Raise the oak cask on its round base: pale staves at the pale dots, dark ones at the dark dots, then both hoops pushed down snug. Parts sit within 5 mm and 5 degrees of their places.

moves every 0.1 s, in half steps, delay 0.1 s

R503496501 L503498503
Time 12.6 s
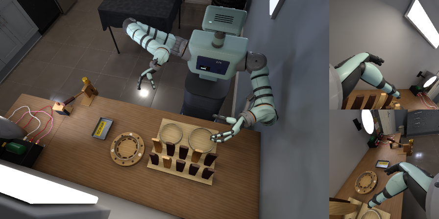C561 R461695392499557418409533524081t513490603i518589604m503590605e438661479 L537656317404522518521515596081t513510603i518411604m503411605e623710354

L494498508500502500500
L482496515500506500500
L465496527500508500500
L451496541500512500500
L445496549500516500500
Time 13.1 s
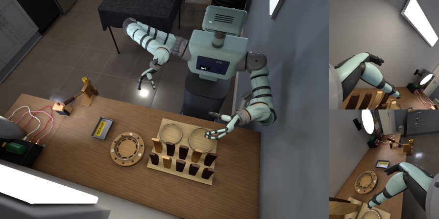C561 R461695392499557418409533524081t513490603i518589604m503590605e438661478 L530656323405522524528515595081t513510603i518411604m503411605e618709354

R501498504 L446498551500516500500
L456498543500512500500
L470496534498510501500
L484496521
L496496508501502502500
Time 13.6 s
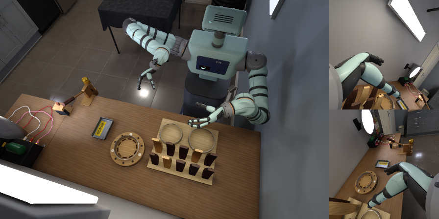C561 R461695392499557418409534524081t513490603i518589604m503590605e438661479 L518656333409522534538516591081t513510603i518411604m503411605e611709354

hold
hold
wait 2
L505496502
L506494504
hold
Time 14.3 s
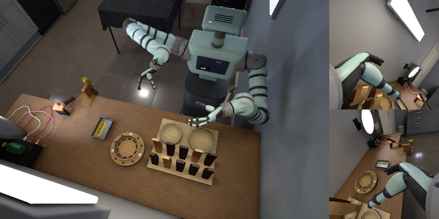C561 R461695392499557418409534524081t513490603i518589604m503590605e438661479 L519655333409522534538516591081t513510603i518411604m503411605e611709354

hold
hold
R503492501 L503494503
R503482503e505480502 L504482505e511476500
R504468505498500501500e508458506 L504466505e522452503
R504454505e512440509 L506452506e524436507
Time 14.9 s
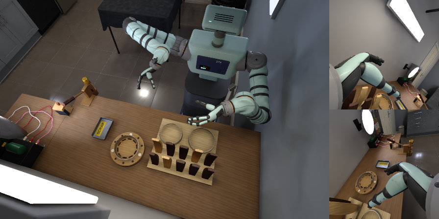C561 R461691392499556417409534524081t513490603i518589604m503590605e439657480 L519652333408522534538516591081t513510603i518411604m503411605e614703354

R504446505e516432509 L506446506e520432508
R503444503e516432509 L505446502e515434507
R503454501e515434507 L502456499e511444507
R502462499e515436505 L501462497e509452507
R500460500e517436507 L501462497e509452507
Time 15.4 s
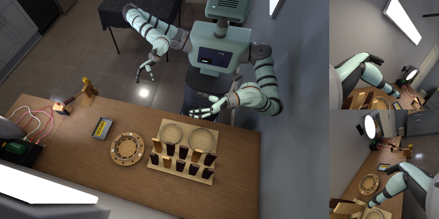C561 R461678392499556417409534524081t513490603i518589604m503590605e443639482 L519638334409522534538516591081t513510603i518411604m503411605e618686356

R501460502e517436507 L503462501e509452507
R503458503e519432506 L503460503e509452507
R503458503e523426505 L503458501e508450506
R503462501e529422503 L502464499e508452506
R502472499e529424498 L504474499e511460507
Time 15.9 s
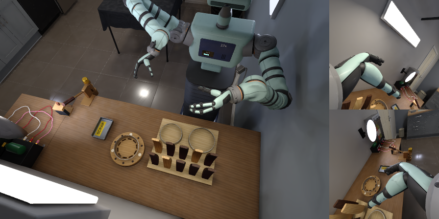C561 R461667392499556417409534524081t513490603i518589604m503590605e449620484 L519628334408522534538516591081t513510603i518411604m503411605e621672358

R502486499502500499500e527446499 Le510476503
Re517476500 L502496499
hold
hold
hold
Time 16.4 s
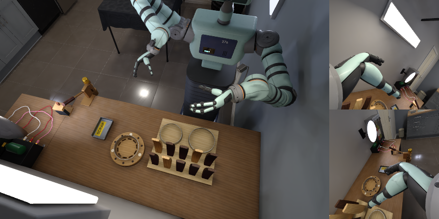C561 R461666392499557418409534524081t513490603i518589604m503590605e453613484 L519627333409522534538515591081t513510603i518411604m503411605e622669358

hold
B499499503
B497496509
B495492517
B493489525
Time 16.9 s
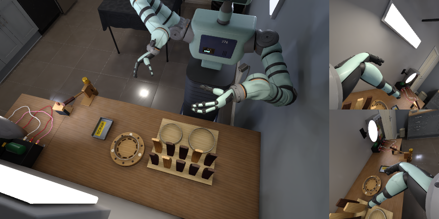C561 R463666390501557418408533522081t513490603i518589604m503590605e451613483 L522627333408521532535515592081t513510603i518411604m503411605e624669361

B492485533
B490482540
B488479547
B486477553
B485474558
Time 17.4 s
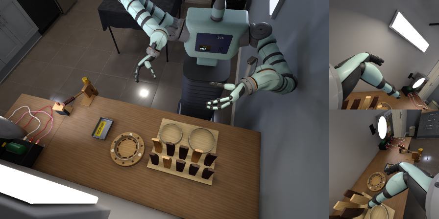C561 R466666383515557419406534506081t513490603i518589604m503590605e440613472 L534627336404521516520516597081t513510603i518411604m503411605e630669381

B484471563
B483469568
B482467572
B481466576
B481465578
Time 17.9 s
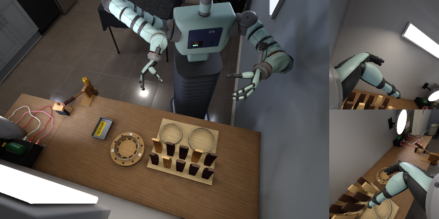C561 R476666373536557426408534481081t513490603i518589604m503590605e427613452 L554627346403521490493516599081t513510603i518411604m503411605e634669414

B480464580
L500498502 B480463581
B480463581
B480463580
B481464578
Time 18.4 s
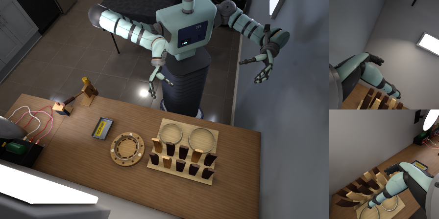C561 R489666365557557441418534453081t513490603i518589604m503590605e418613425 L572627364411521460463516592081t513510603i518411604m503411605e628669454

B481465577
B481467574
B483469570
B484470566
B484472561
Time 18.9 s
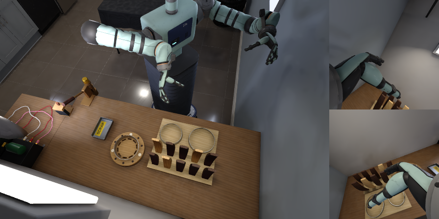C561 R503666362571557459434534432081t513490603i518589604m503590605e419613399 L583627383425522437439516578081t513510603i518411604m503411605e612669485

B485475556
B487478550
B489480543
B491483537
B493487529
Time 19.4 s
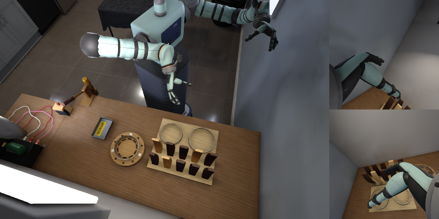C561 R512666361578557473448534422081t513490603i518589604m503590605e423613383 L586627397438522424426516565081t513510603i518411604m503411605e596669503

B494491522
B496494514
B498497506
hold
hold
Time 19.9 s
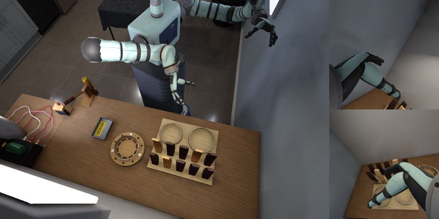C561 R515666362579557477452534419081t513490603i518589604m503590605e424613379 L587627401442522421423516561081t513510603i518411604m503411605e592669507

hold
hold
hold
hold
hold
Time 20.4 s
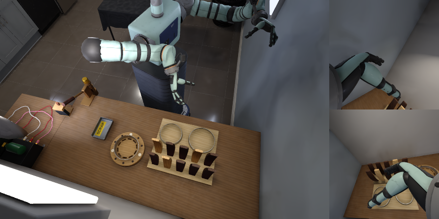C561 R515666362579557477452534419081t513490603i518589604m503590605e424613379 L588627401442522421423516561081t513510603i518411604m503411605e592669507

hold
hold
E496500
E478502
E449505
E416508
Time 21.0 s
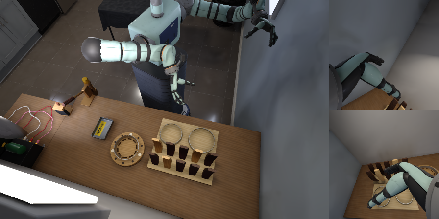C561 R515666362579557477452534419081t513490603i518589604m503590605e424613379 L588627401442522421423516561081t513510603i518411604m503411605e592669507

E387510
E366512
E357513
E359513
E374512
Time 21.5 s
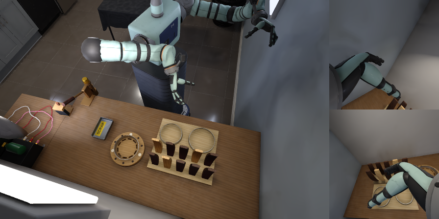C561 R515666362579557477452534419081t513490603i518589604m503590605e424613379 L588627401442522421423516561081t513510603i518411604m503411605e592669507

E399510
E432506
hold
hold
hold
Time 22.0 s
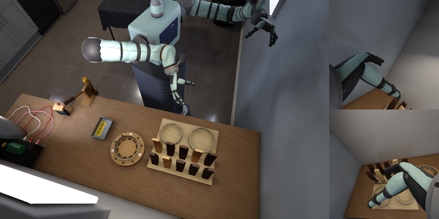C561 R515666362579557477452534419081t513490603i518589604m503590605e424613379 L588627401442522421423516561081t513510603i518411604m503411605e592669507

hold
hold
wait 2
R503482493500504490500t500505501i500495501m500494500
R507464484499510478500t500511501i500489501m500489500
R509444474499516467500i500488501m500488500
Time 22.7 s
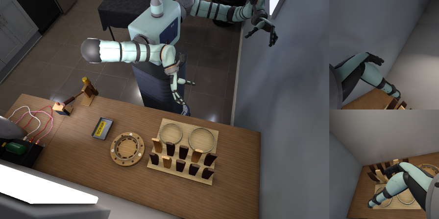C561 R516662360582550474452538421078t513494604i518584605m503585605e423614378 L588627401442522421423516561081t513510603i518411604m503411605e592669507

R509428463501520457500t500513500i500488500m500488500
R503420456501524449500t500512500i500489500m500488500
R498416453503524446500t500512500i500489500m500488500
R492416453502524444500t500507500i500493500
R484418452504526444500t500510499i500496499m500498499e487536478
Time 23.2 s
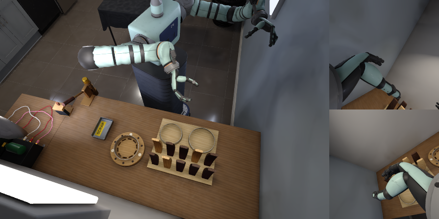C561 R517640346589510456459561432043t513511605i518567606m503567605e417621375 L588627401442522421423516561081t513510603i518411604m503411605e592669507

R478422454506526443500t500501500i500498500m500498500e489542476
R472426453506524443500t500503500i500497500m500496500e491542477
R465428450506524441500t501509499i500492499m500495500
R459432450508524441500t500501500i500498500m500499500
R453440451510524441500t500506499i500495499m500498499
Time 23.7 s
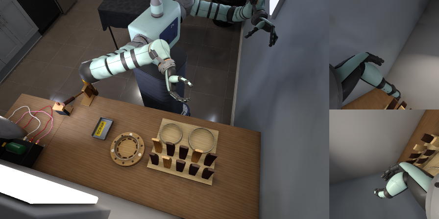C561 R509619331570469436485582445030t513519604i518560605m504563605e415635367 L588627401442522421423516561081t513510603i518411604m503411605e592669507

R448444450510526441500t499497500i500502500m500500501
R444452451510526441500i500502500m500499500
R440460451511524438500t500497501
R438468450511524438500
R436474448512524440500
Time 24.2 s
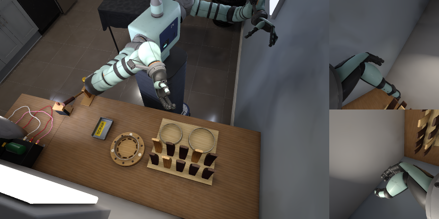C561 R492606315528449419524586454033t513516604i518562605m504562605e416647362 L588627401442522421423516561081t513510603i518411604m503411605e592669507

R436484448514524440500
R434492451513524438500
R435502453513524438500m500501500
R437512452514524440500
R441520453514526440500
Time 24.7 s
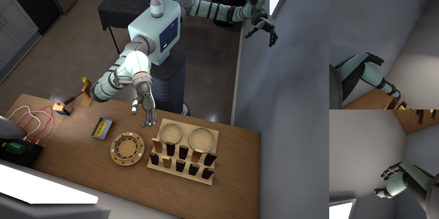C561 R472606299480459411560567455034t513516605i518563605m504563605e419657359 L587627401442522421423516561081t513510603i518411604m503411605e592669507

R443528455516526439500
R448538456516526439500
R454546457516528439500
R461554459516528441500
R465562462516528441500
